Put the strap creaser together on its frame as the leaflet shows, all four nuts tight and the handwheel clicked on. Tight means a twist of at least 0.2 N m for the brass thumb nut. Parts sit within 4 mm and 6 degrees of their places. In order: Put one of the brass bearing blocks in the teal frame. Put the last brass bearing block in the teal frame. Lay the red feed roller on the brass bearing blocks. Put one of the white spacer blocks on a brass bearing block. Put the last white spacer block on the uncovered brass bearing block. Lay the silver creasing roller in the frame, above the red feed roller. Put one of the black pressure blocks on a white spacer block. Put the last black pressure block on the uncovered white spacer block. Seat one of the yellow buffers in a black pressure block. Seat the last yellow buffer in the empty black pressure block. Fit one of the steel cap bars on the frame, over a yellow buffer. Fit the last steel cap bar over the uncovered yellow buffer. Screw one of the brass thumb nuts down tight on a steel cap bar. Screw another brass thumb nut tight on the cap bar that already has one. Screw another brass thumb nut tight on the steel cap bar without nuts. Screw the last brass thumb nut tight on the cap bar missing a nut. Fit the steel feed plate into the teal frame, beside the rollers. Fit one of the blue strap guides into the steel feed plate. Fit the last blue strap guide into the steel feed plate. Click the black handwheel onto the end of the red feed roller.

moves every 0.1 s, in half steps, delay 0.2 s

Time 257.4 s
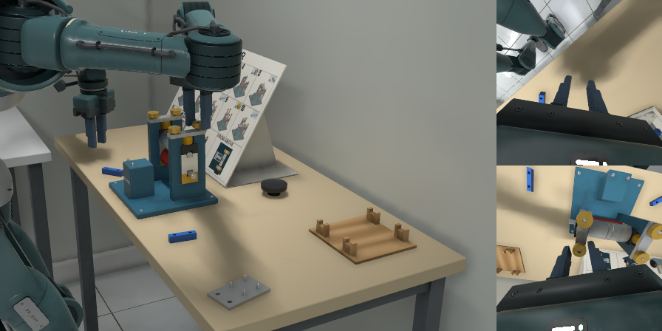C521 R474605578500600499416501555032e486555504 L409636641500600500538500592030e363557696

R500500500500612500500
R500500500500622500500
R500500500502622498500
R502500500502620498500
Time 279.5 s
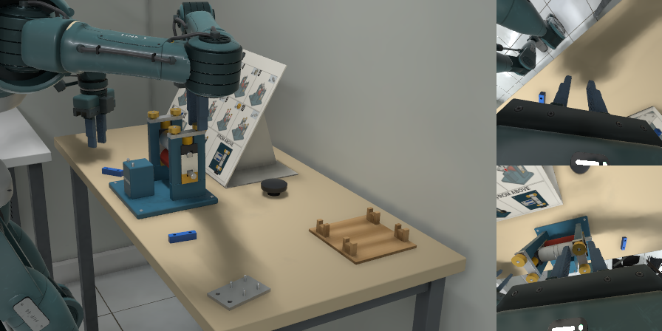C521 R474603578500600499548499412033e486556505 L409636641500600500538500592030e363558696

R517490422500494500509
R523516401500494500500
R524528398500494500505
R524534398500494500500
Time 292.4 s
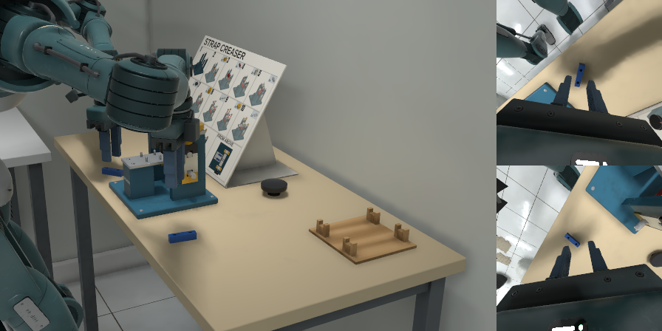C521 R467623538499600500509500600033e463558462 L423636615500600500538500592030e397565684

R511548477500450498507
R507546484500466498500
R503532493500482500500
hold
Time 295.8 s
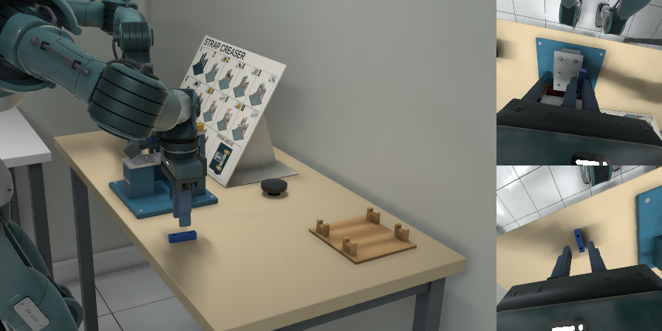C521 R470636532499600500464500593030e461560460 L446616586500600501455499590011e423562656

L504502501
hold
L500500500
hold
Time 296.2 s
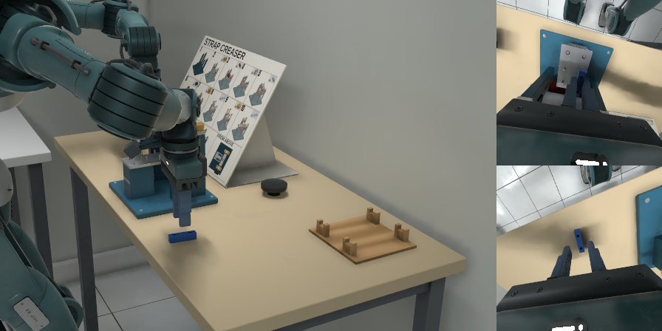C521 R469636532499600500464499593030e461560460 L448618586501600501453499588011e423562656

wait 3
L500502500
L500506502498500502500
L500508502499500504500
L500510500
L500510498
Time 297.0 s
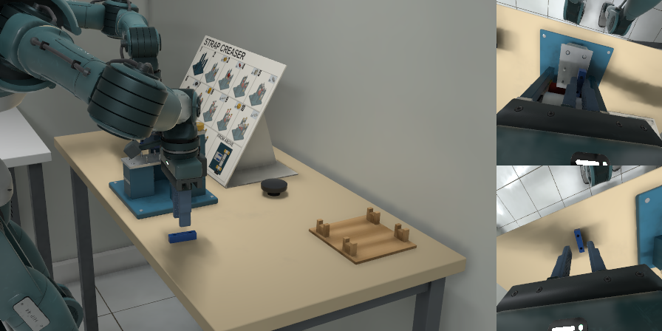C521 R469636532499600500464499593030e461560460 L448619586500600500453499588011e423563656

L500510500
L500510500
L500510500
L500510500
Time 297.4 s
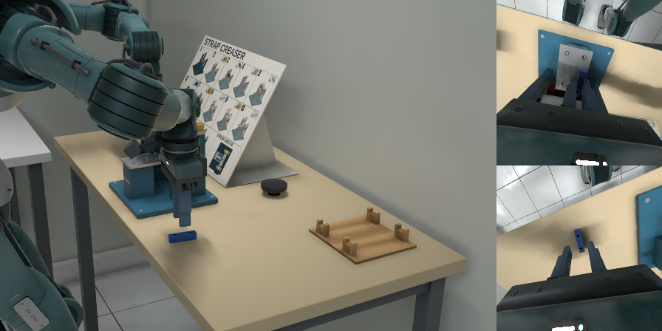C521 R469636532499600500464499593030e461560460 L448621586499600501453499588011e423564656

L500510500
L500508500
L500500500
hold
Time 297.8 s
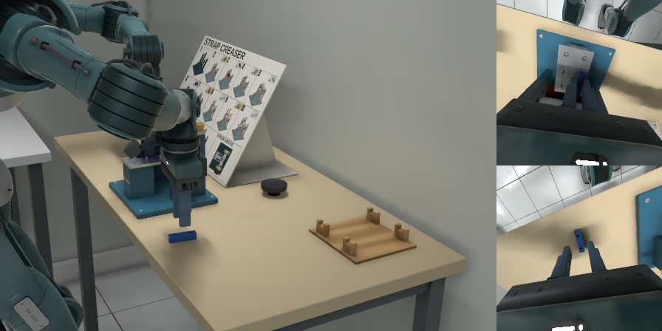C521 R469636532499600500464500593030e461559460 L448622586499600500453499588011e423565656

hold
hold
hold
hold
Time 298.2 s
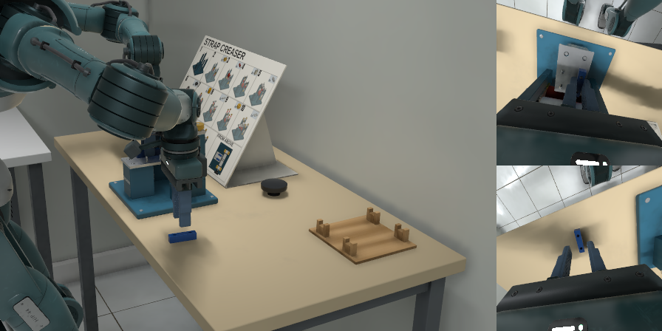C521 R469636532499600500464499593030e461560460 L448622586499600501453499588011e423564656

R500502500
R500518500
R500536502
R500542502
R500538500
R500522500
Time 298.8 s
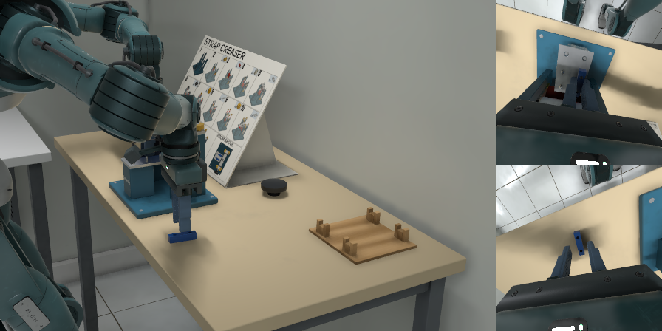C521 R470641533499600500464499593030e462562462 L448622586499600501453499588011e423564656

hold
hold
R500500500502500500476 L500500500500500500514
L500500500500500500507
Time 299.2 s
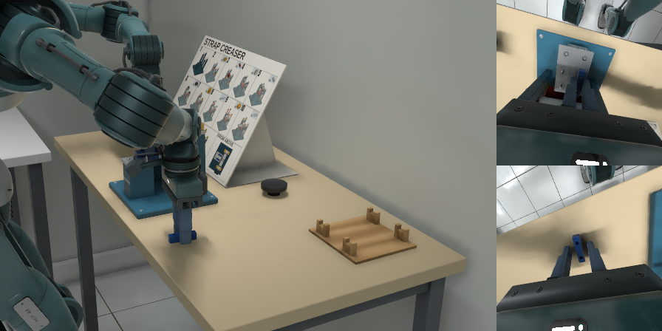C521 R470645533499600500464500593030e462563462 L448622586499600501453499588011e423564656

hold
hold
hold
hold
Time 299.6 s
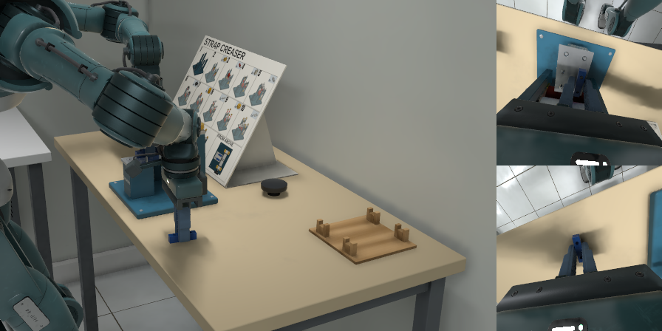C521 R470645533499600501464499593011e462563462 L448622586499600501453499588018e423564656

R500496500 L500496500
R500476500 L500476500
R500452500 L495454503
R500430500 L472444512
R498418500 L444450525
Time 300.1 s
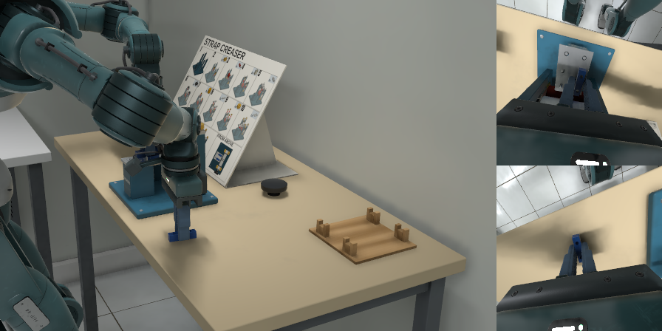C521 R469643533499600501464499593011e462562462 L448620586499600500453499588018e423563656

R499414504 L424466537
R497416507 L416482547
R493418516 L421498561
R488422529 L437508576
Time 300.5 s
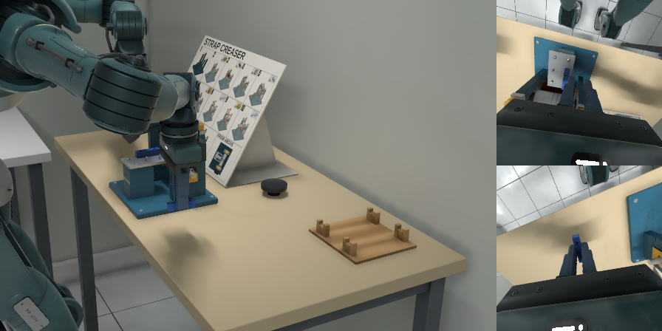C521 R469626533499600501464499593011e460557459 L438610590499600500453499588018e420559663

R481426551498496502500 L462520588
R474430569500494502500e566500567 L488530595
R469442581500494500500e575502590 L507536597
R464452588500492500500e576502610 L512538592
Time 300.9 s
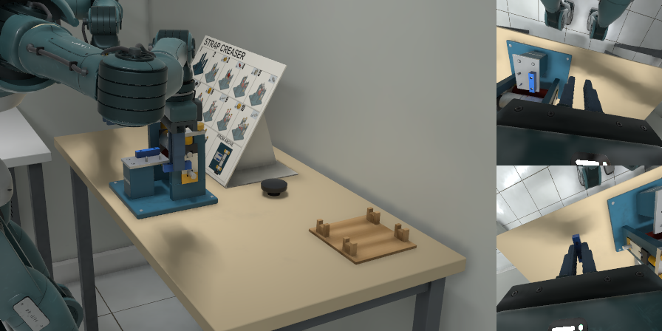C521 R466608541499600500462499592011e468556467 L424612608499600500453500588018e401560682

R461460593500492500500 L510540565
R463464592500494500500 L506540536
R465472590500492500500 L503524514
R466486586500492502500 L501508504
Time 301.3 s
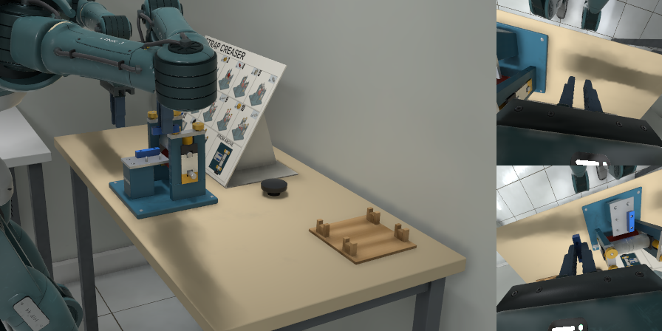C521 R460598556499600500458500591011e480556485 L426619623499600500453499588018e390561688

R471510572502494500500
R479532554502496500500
R488552529
R495562513
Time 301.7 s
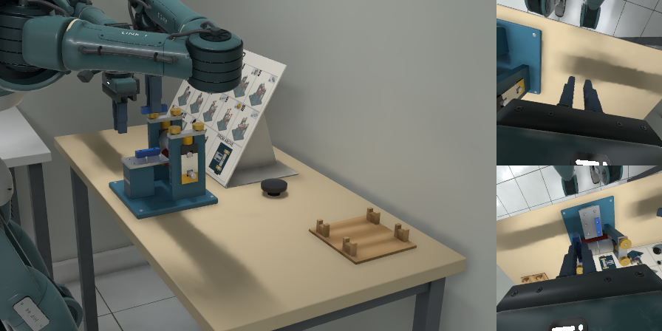C521 R452597575500600499453501588011e487557512 L427622625499600500453499588018e388562689

R498568502
R500566500e493528495
R500556500e496518493
R500542500e497514495
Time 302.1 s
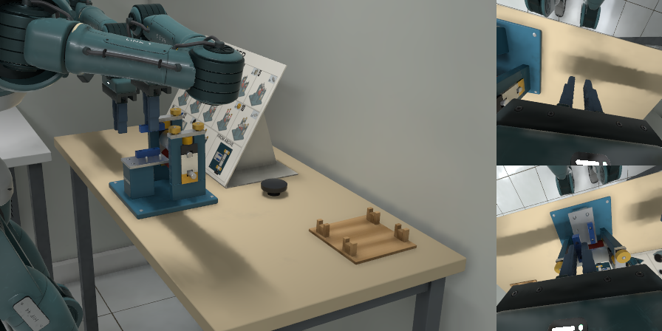C521 R451610578499600500452500588011e486565512 L427622625499600501453499588018e388562689

R500524498e497512495
R500510498e498508498
R500502500
hold
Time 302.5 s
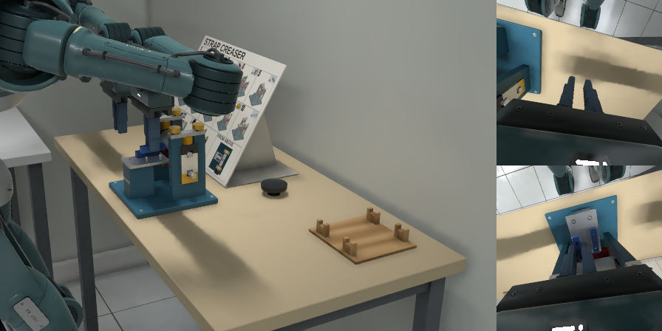C521 R451617578499600500452500588011e486567511 L427622625499600501453499588018e388562689

R500500500
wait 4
R500502500500500498500
R502506500498498498500
R500508500
R500510500
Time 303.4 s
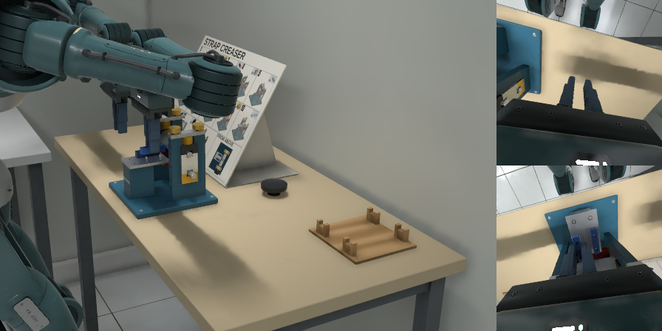C521 R451618578500600500452500588011e486567512 L427622625499600501453499588018e388563689

R500510500
R500510500
R500510500
R500510500
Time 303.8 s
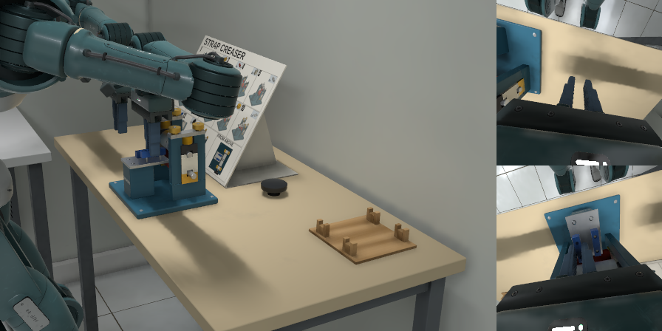C521 R451620578500600499452501587011e485568512 L427622625499600501453499588018e388563689

R500510500
R500510500
hold
R500500500
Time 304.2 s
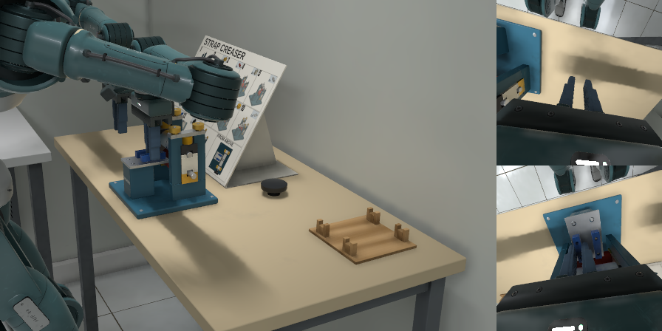C521 R451622578500600499451501587011e485569511 L427622625499600501453499588018e388563689

hold
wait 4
R500500500500500500515
R500500500500500500507
hold
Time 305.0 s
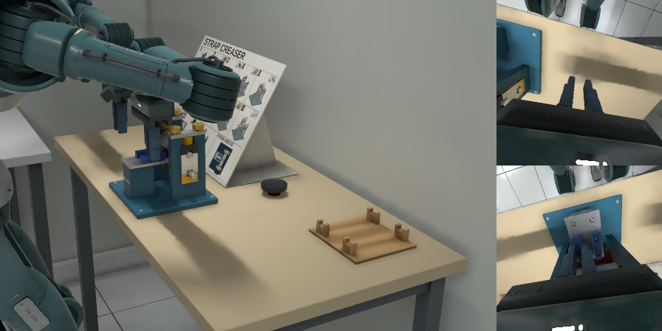C521 R451622578500600499452501587011e485569511 L427622625499600501453499588018e388563689

hold
R500496500
R500472500
R500446500
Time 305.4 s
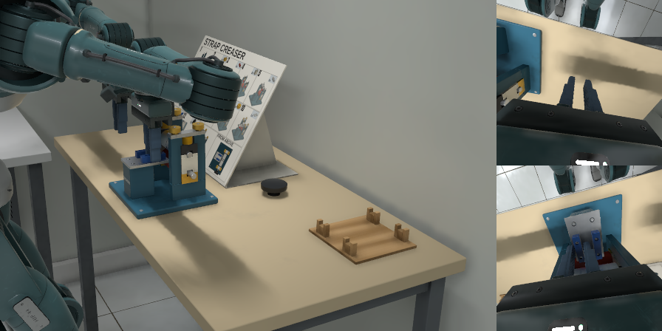C521 R451622578500600499452501587018e485569511 L427622625499600501453499588018e388563689

R500424500
R500412500500502500503
R508408498499514504500
R515416495496528509508
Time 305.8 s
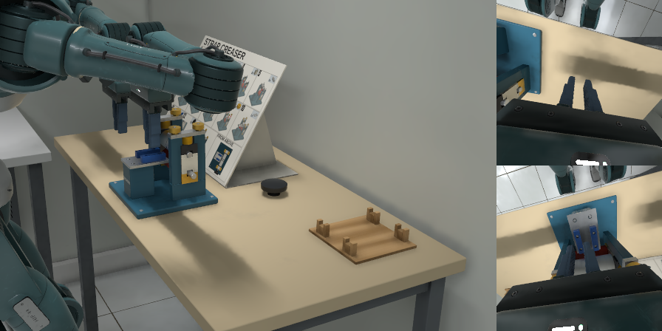C521 R451610578500600499452501588018e487562513 L427622625499600501453499588018e388563689

R526436488495546513500
R534458486496560517505
R538480485496568519500
R538494487499568521506
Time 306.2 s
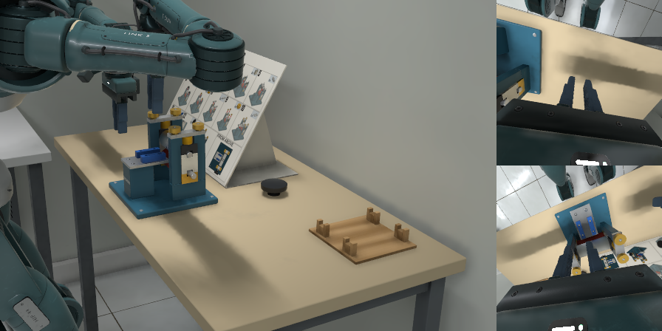C521 R455594576493600498475500597031e487556508 L427622625499600500453499588018e388563689

R539502489502568520500
R539506489504566520505
R539508489508568519500e479502435
R539508491510568516506e477500433
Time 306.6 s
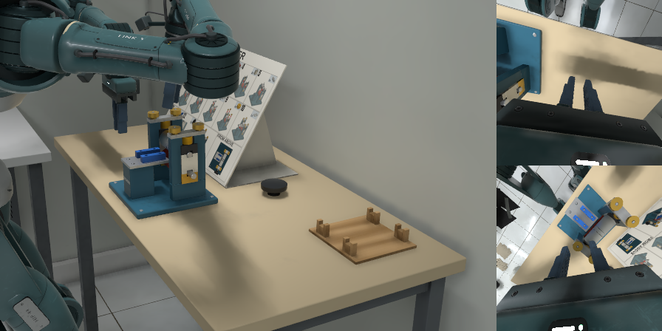C521 R462592574480598503519500598038e485557500 L427622625499600500453499588018e388563689

R543508492512566516500
R543508492514566515505
R546510494515566513500
R546512494516568509506
